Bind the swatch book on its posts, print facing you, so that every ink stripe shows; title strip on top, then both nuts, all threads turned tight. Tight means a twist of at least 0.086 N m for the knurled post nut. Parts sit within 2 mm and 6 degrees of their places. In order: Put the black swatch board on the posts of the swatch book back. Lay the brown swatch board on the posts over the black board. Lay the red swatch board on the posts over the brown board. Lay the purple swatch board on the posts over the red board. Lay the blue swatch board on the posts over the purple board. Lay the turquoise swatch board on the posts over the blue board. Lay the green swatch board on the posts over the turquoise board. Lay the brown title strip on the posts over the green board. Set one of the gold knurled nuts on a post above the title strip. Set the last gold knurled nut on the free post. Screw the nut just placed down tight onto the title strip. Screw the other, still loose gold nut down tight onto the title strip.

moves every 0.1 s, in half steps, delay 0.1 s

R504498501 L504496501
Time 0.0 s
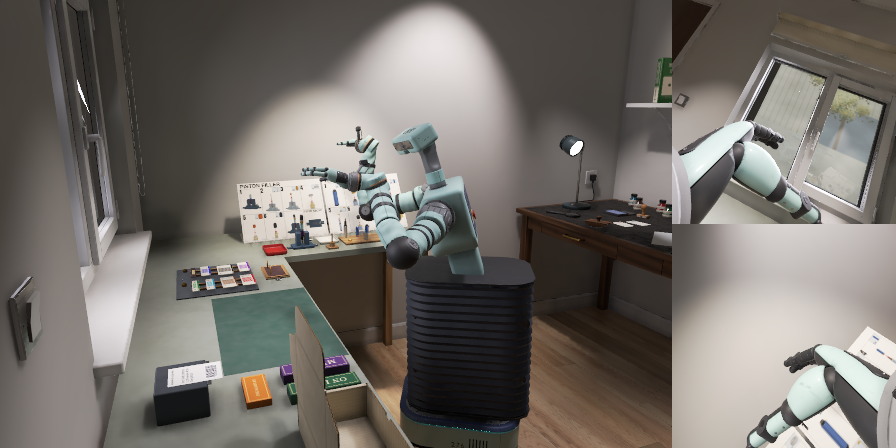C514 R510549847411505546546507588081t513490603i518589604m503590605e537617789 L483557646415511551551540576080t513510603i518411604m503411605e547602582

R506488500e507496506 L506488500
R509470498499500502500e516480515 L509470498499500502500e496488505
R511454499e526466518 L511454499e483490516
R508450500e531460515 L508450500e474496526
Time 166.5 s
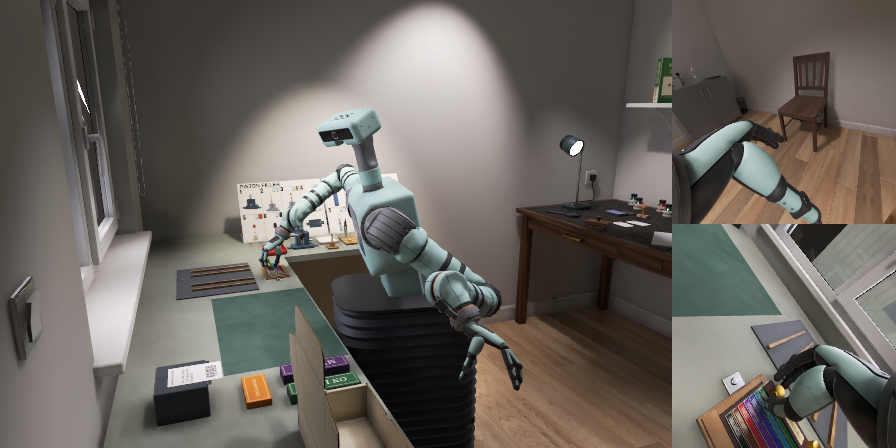C514 R437650704494600499419495441021t513523604i520556605m505557605e509569753 L573631467483582446406502534080t513510603i518411604m503410605e596627555

hold
R502498501500498500500
Rt500503500i500496500m500496500
Rt500504500i500495500m500495500
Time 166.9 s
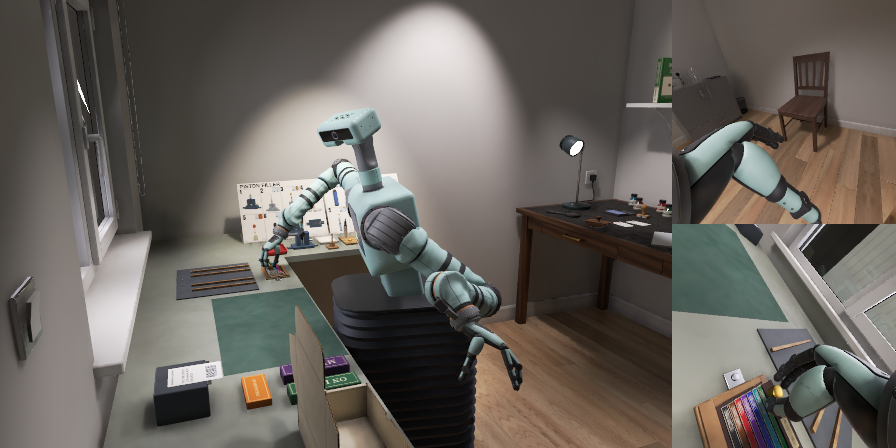C514 R436650704494600498425494434021t513523604i520556605m505557605e507567752 L573632467483582446406502534080t513510603i518411604m503410605e596627555

R502496499t500504500i500495500m500495500
Rt500505500i500495500m500495500
Rt500499500i500495500m500495500
Ri500495500m500500499
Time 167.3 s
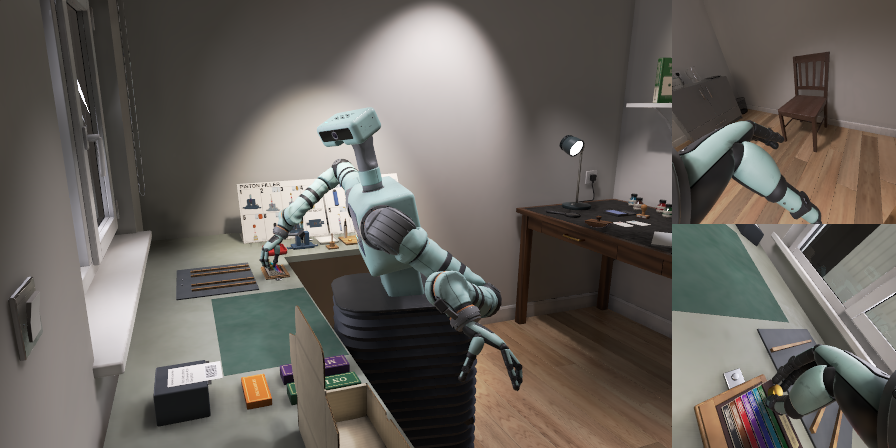C514 R436650704494600498425494434012t513526605i520550605m505551606e507567752 L573632467483582446406502534080t513510603i518411604m503410605e596627555

Rt500504499i499499500m500498499
Rt501514496i499496498m500494497
Rt502519494i498493496m499491496
hold
R500496500500506500500t501515495m499491496
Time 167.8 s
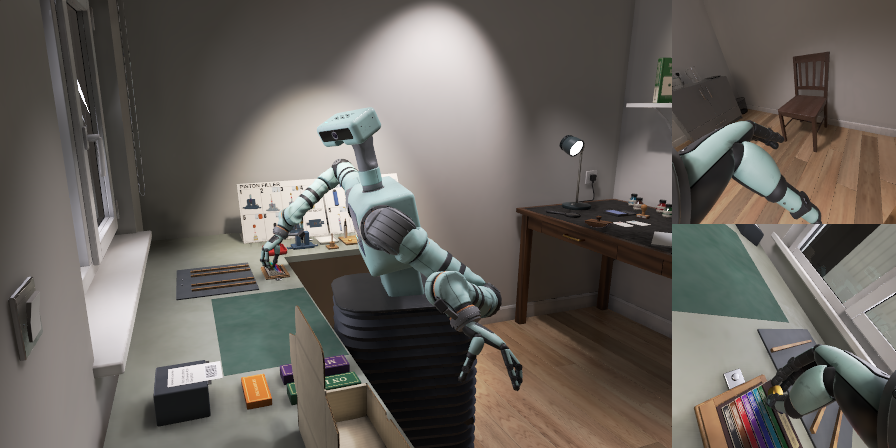C514 R436650704494600498425494434009t513528604i520548605m505551605e507567752 L573632467483582446406502534080t513510603i518411604m503410605e596627555

R502498499498524499500e508506502
R502498499498540499500t500514495
R502498501498550499500t501516494m500490496
R501496502498554499500t502518493i498493498m500489495
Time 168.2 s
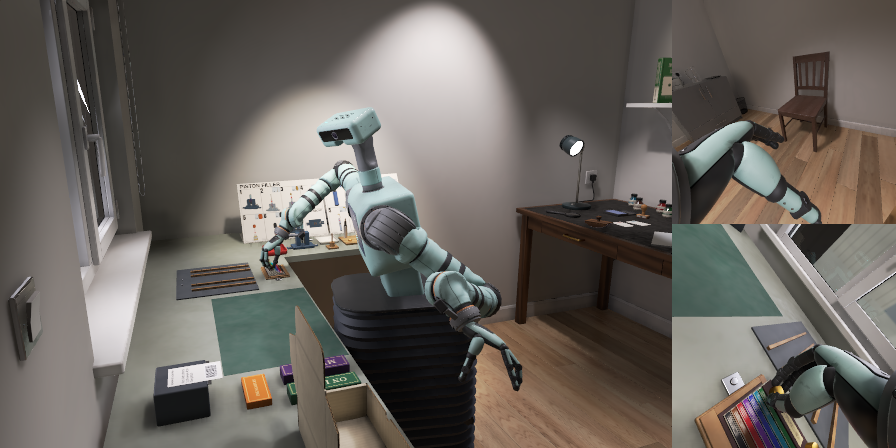C514 R437650703494600498415494448008t513528604i520547604m505551605e510571753 L573632466483582446406502534080t513510603i518411604m503410605e596627555

R499496502498552501500t503518493m500488494
R498498499498550501500i498492497m500487494
R500498500496544499500t502516494i498492497m500488494
R501498502496540499500i499493497m499489495
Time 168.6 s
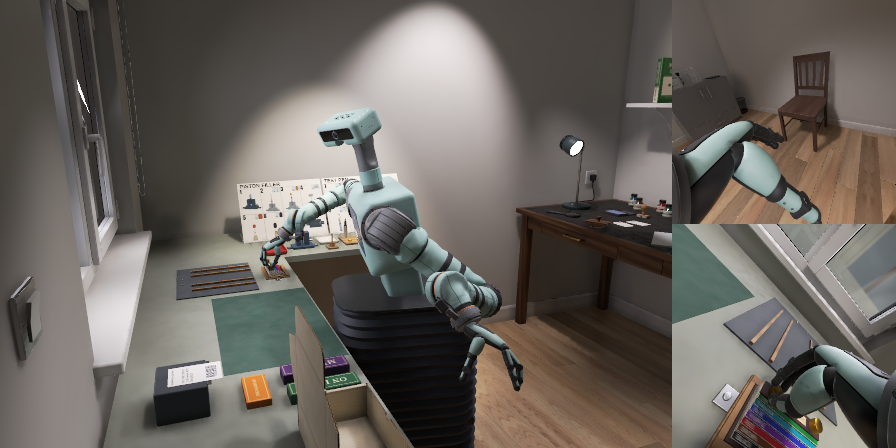C514 R436650704493600499401493485008t511529604i520548605m505551605e517590755 L574632466482582446406502534080t513510603i518411604m503410605e596627555

R501498502498536499500t504517494m499488495
R502500501498530499500t505519493i498492497m498487494
R502500501500520500500t505520493
R502498501t506521492
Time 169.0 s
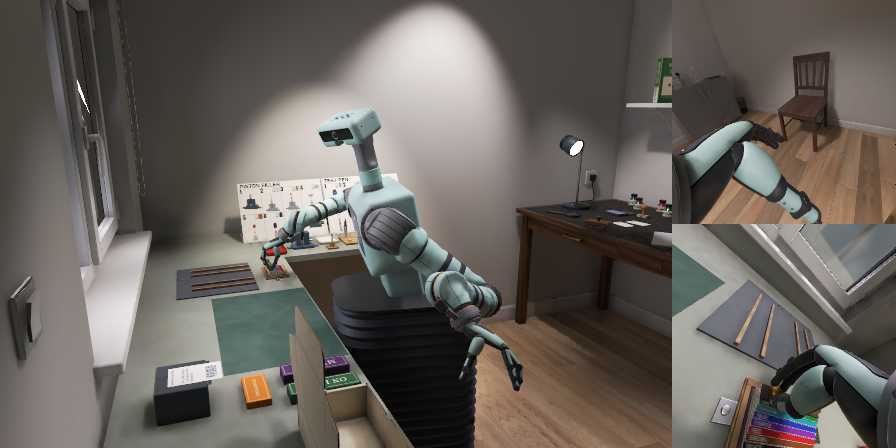C514 R436650704493600498401493512008t510529604i520547604m505551605e516597754 L573632466483582446406502534080t513510603i518411604m503410605e596627555

Ri498491497
hold
Rt505517494i498492497m501489495
Rt502507498i499497499m501495498
Rt500499500i500501500m500501500
Rt500499500i500501500
Rt500499500i500502500m499502500
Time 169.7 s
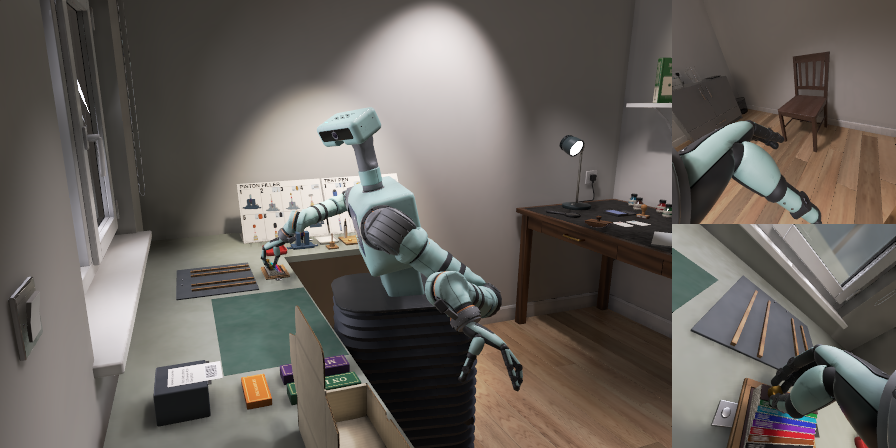C514 R436650704493600499401493515010t510527604i521549605m504551606e515598753 L573632466483582446406502534080t513510603i518411604m503410605e596627555

Rt500498500i499502500m499502500
Rt500496500i500505500m499504500
Rt502496500i500506500m501504500
Ri500505500m502502500
Rt502499500m502501500
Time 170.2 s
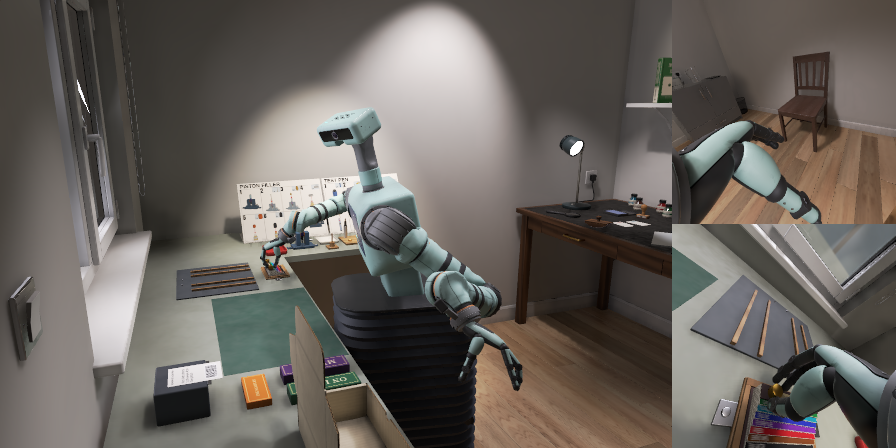C514 R436650704493600499401494516018t510524604i520554605m503555606e515598753 L573632467483582446406502534080t513510603i518411604m503410605e596627555

R501498498500498500500
R500498500500474500500t501500500i500499500
R502496501502444501500i500499500
R502496499504428501500
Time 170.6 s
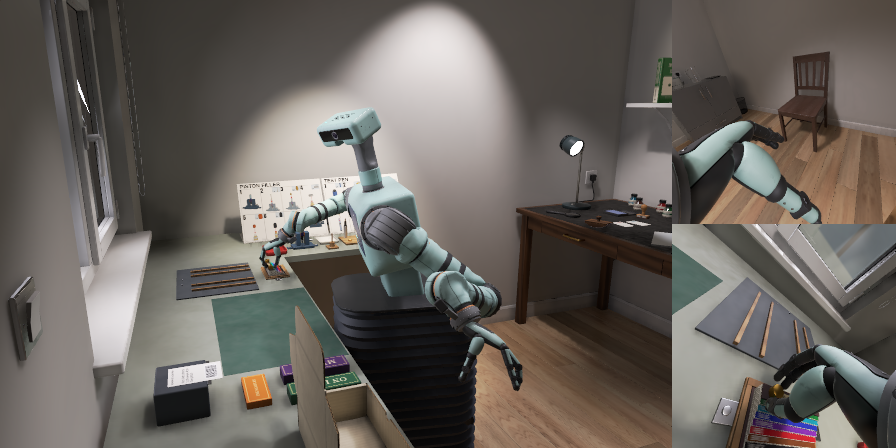C514 R436650704494600498400494501021t512523604i520556605m505556606e517592754 L573632466483582446406502534080t513510603i518411604m503410605e596627555

R502496499504424501500
R500496500504436501500
R498496499501452502500
R501498498502458501500
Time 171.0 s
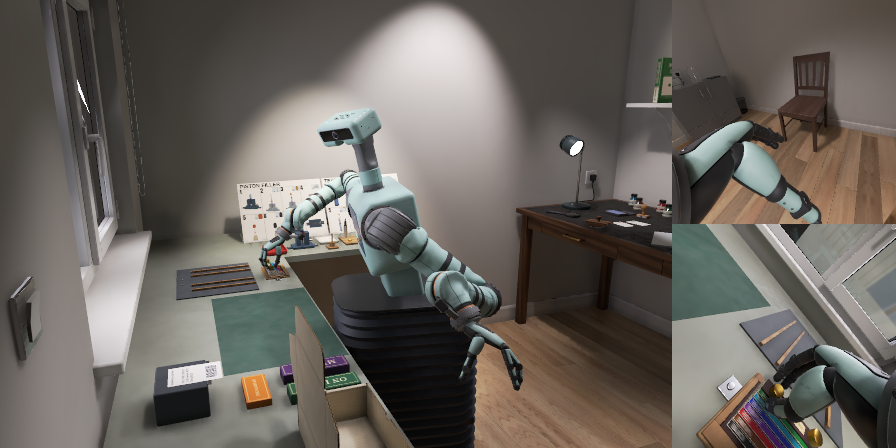C514 R437650704494600499410494456021t512523604i520556605m505556606e513576754 L573632467483582446406502534080t513510603i518411604m503410605e596627555

R500496500502464501500
R499494504501480502500
hold
R502496499500498500500
